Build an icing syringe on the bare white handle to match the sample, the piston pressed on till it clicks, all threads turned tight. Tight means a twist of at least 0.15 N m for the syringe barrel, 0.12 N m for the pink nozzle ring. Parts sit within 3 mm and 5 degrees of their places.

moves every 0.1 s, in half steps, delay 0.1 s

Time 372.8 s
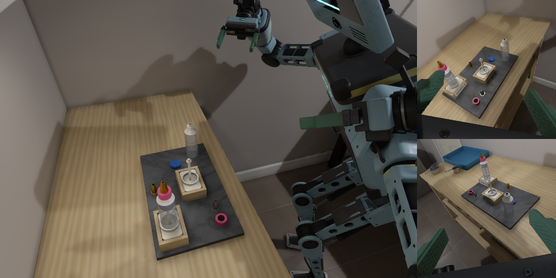C539 R524586481470544415406502534110e580621559 L552576356428549550568535564110e596616290

hold
B500500494
B500500480
B500500463
B500500448
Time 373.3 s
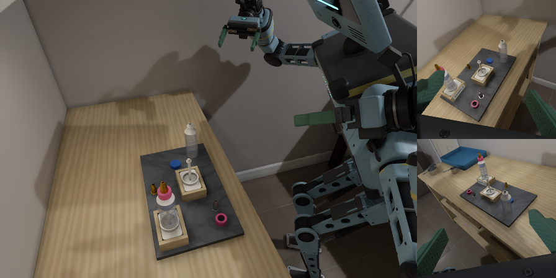C539 R527586487465544417408502539110e588621562 L548576361431549554572535560110e588616293

B500500440
B500500439
B500500445
B500500458
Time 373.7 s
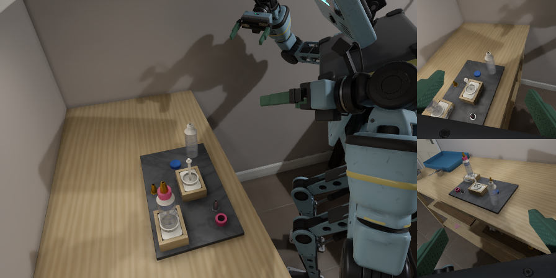C539 R538586504453544424415502553110e606621568 L538576376441549564580535548110e570616301

B500500475
hold
hold
hold
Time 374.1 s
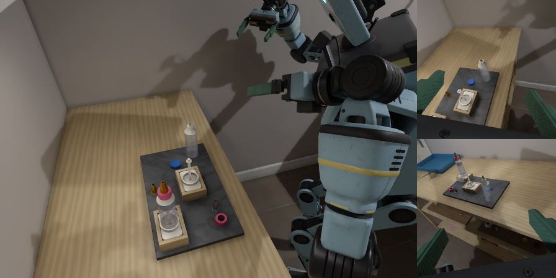C539 R543586510448544427419502559110e618621570 L535576382445549568583535542110e559616307

hold
hold
L478520501498500498497
L452542502497500494492
L428564505495498493500
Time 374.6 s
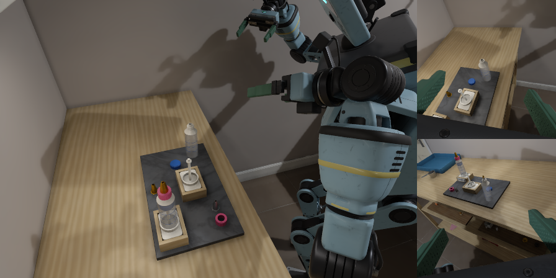C539 R543586510448544427419502559110e618621570 L534577382445549567583535542107e559617307

L414576507493498491493
L409582512493498489500
L407582516493498489494
L406580522493498489500
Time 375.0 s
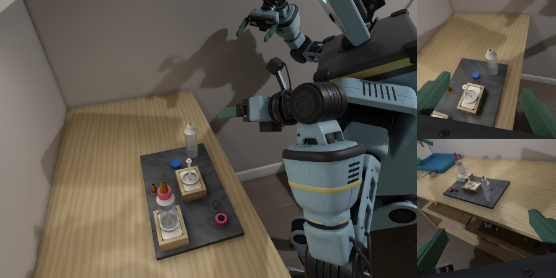C539 R542586510448544427419502559110e618621570 L516593384448556565585531542095e562626309

L407578528490496487492
L414572535488496485500
L420566538488496481491
L436552536488496483500
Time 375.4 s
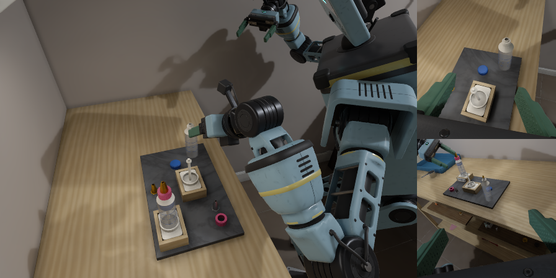C539 R542586510448544427419502559110e618621570 L497610390453566559588525541081e560619307

L453536530488496485500
L465526527490494485500e478336519
L467522528490494485500
L464528535490496485492
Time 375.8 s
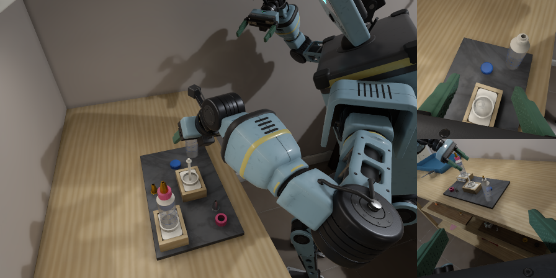C539 R542586510448544427419502559110e618621570 L486620396461576552589518541072e555586307

L456542548488496481500
L451560561485496478493
L459580558483496476500
L471594542483496476500
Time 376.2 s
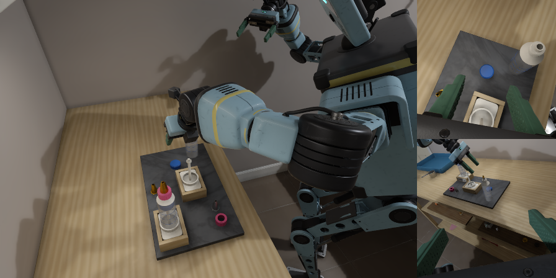C539 R542586510448544427419502559110e618621570 L477630406471586543590509542057e542563325

L485582522488496481500
L495556509493498489500
L500526502497498494500
L500508502500500498497
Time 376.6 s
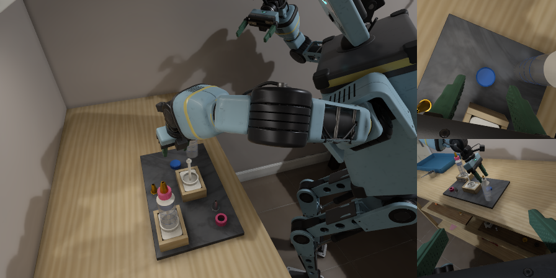C539 R542586510448544427419502559110e618621570 L474648412484593533590500544057e529563341

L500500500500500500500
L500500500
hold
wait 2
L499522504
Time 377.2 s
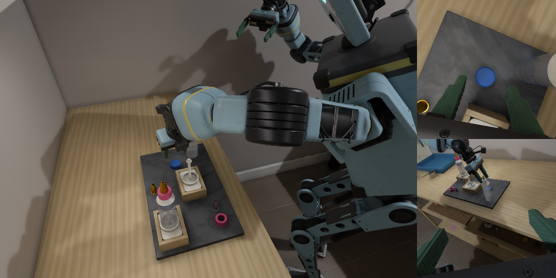C539 R542586510448544427419502559110e618621570 L474648412484593533590500544054e529563341

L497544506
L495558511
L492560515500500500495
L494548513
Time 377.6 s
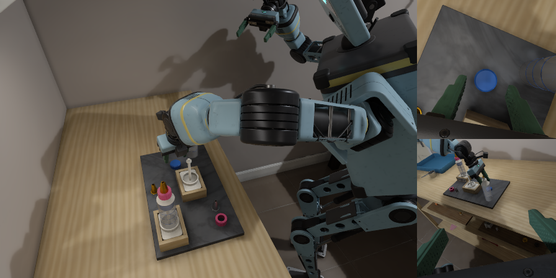C539 R542586510448544427419502559110e618621570 L473656414484593533590500544054e527566344

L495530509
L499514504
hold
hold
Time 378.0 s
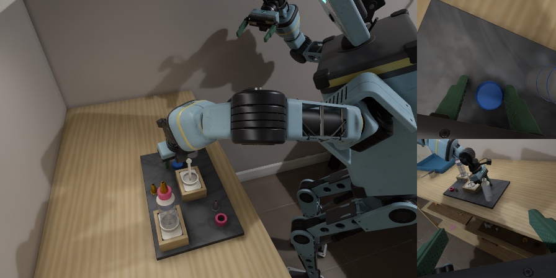C539 R542586510448544427419502559110e618621570 L472663416484593533590499544049e523569348

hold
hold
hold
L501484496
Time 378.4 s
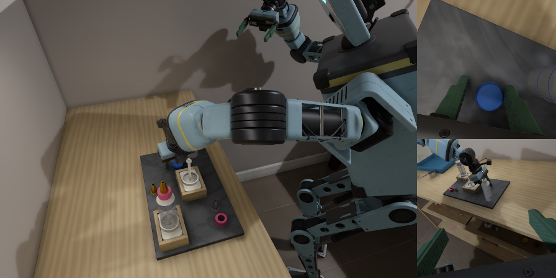C539 R542586510448544427419502559110e618621570 L472663416484593533590500544049e523569348

L505466491500498500504
L509452493500492500500e518478482
L512448498498486500500
L508456503498486500500
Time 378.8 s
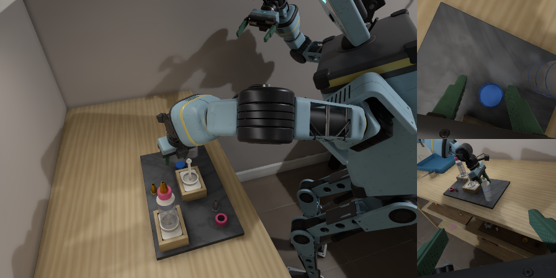C539 R542586510448544427419502559110e618621570 L474656414483593532588500548053e526566345

L504472503500488500500
L502488502
L500496500500498500503
hold
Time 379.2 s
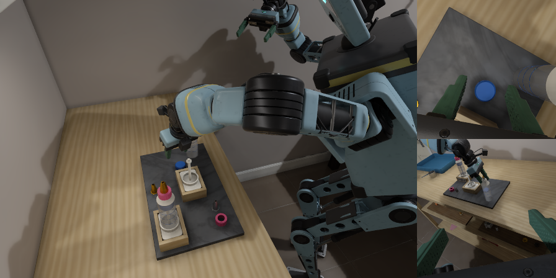C539 R542586510448544427419502559110e618621570 L475650415481593531584500554054e528561345

hold
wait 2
L509512493489510493500
L518524486478518487500
L515542490480516488500
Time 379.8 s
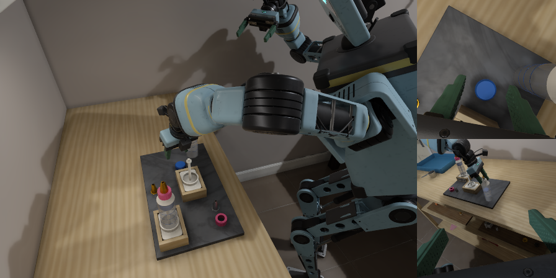C539 R542586510448544427419502559110e618621570 L476652414485595526587500550056e527561347

L506552499491508495493
L501550504496502499500e480530515
L497538506e484532504
L497520504
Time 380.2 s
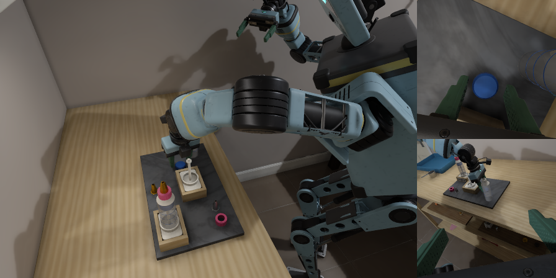C539 R542586510448544427419502559110e618621570 L477662414490598520589500545049e523567351

hold
L500500500
hold
hold
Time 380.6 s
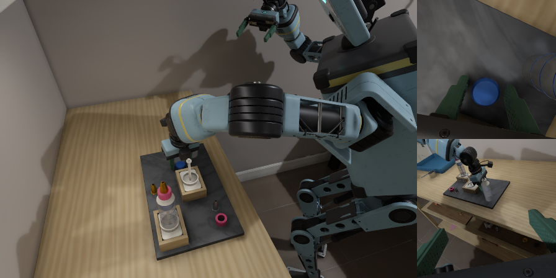C539 R542586510448544427419502559110e618621570 L477664414490597520589500545049e523568351

hold
L500500500500500500475
hold
hold
hold
